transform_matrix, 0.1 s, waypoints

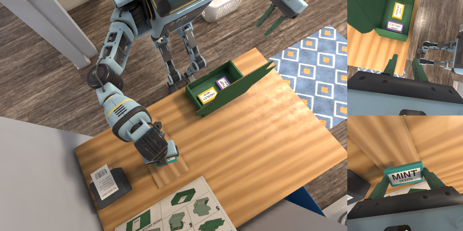R 663 -422 944, 17 -3 -98, 22 98 0, 89. L 427 165 1050, 1 -50 -87, -100 -2 1, 40. Base. Camera 704 -348 1581, -26 6 -96, 49 87 -8
right matrix: -0.961 0.216 0.173 0.663 0.213 0.976 -0.035 -0.422 -0.176 0.003 -0.984 0.944; gripper: 0.089
left matrix: 0.022 -1.000 0.006 0.427 -0.865 -0.022 -0.502 0.165 0.502 0.006 -0.865 1.050; gripper: 0.040
base: 0.000 0.000 0.000

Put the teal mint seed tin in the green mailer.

right matrix: -0.978 0.126 0.166 0.574 0.125 0.992 -0.021 -0.369 -0.168 0.000 -0.986 0.963; gripper: 0.079
left matrix: 0.018 -1.000 0.005 0.428 -0.868 -0.018 -0.496 0.164 0.496 0.004 -0.868 1.050
base: 0.000 0.000 -0.001
